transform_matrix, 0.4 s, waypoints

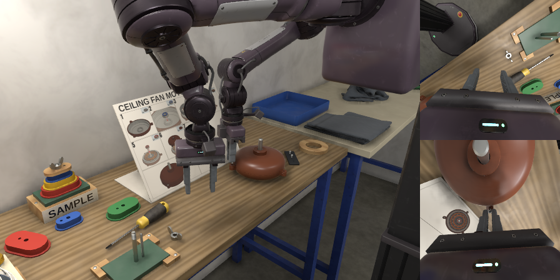R 440 30 66, 0 0 -100, -88 48 0, 8. L 304 300 131, 0 0 -100, 59 81 0, 49. Base. Camera -215 796 577, 64 -65 -41, -71 -70 1
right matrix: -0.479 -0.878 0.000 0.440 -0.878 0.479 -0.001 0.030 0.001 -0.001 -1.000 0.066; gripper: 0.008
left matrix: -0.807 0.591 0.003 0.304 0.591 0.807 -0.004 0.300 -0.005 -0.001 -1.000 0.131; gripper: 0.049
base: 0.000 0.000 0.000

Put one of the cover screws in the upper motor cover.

right matrix: -0.479 -0.878 0.002 0.439 -0.878 0.479 0.000 0.029 -0.001 -0.002 -1.000 0.052; gripper: 0.000
left matrix: -0.806 0.591 0.003 0.304 0.591 0.806 -0.003 0.300 -0.005 -0.001 -1.000 0.131
